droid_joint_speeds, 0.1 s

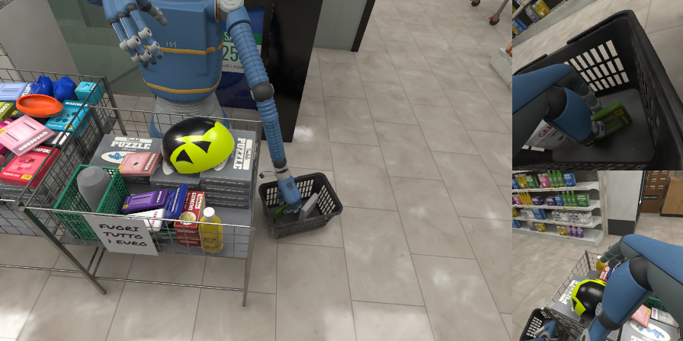R joints 124 25 92 92 101 60 -100, 638 129 1145, -11 57 -81, 99 14 -4, 154, tips 26 -30 189, 37 180 191, 7 180 192, -22 181 187. L joints 59 25 0 46 0 19 22, 576 678 110, -1 -1 -100, -77 -64 2, 13, tips 27 -54 198, 37 -93 200, 7 -93 199, -22 -92 193. Torso joints 20. Camera 1582 468 1644, -64 1 -77, -6 100 6

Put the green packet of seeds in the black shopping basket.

[0.00, 0.00, 0.00, 0.00, 0.00, 0.00, 0.00, 0.00, 0.000, 0.000, 0.000, 0.000, 0.000, 0.000, 0.000, 0.000, 0.000, 0.000, 0.000, 0.000, -0.12, -0.01, 0.03, -0.19, 0.02, -0.08, 0.01, 1.00, 0.000, 0.000, 0.000, 0.000, 0.000, 0.000, 0.000, 0.000, 0.000, 0.000, 0.000, 0.000, 0.000]
